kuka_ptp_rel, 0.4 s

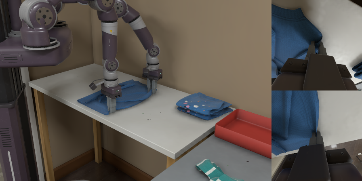R joints -31 47 57 77 22 0 -24, 312 -38 14, -1 0 -100, 54 -84 0, 5. L joints -4 76 24 48 0 33 52, 537 160 15, -1 0 -100, 75 -66 -1, 17. Torso joints 849. Base. Camera 267 -1280 624, 12 92 -38, 99 -13 0

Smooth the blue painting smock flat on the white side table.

R: PTP_REL {A1 0.01, A2 -0.26, A3 0.16, A4 0.11, A5 -0.03, A6 -0.05, A7 -0.01}
R: GRIP(2.3)
L: PTP_REL {A1 0.06, A2 -0.13, A3 0.10, A4 0.15, A5 0.11, A6 -0.09, A7 -0.17}
L: GRIP(8.0)
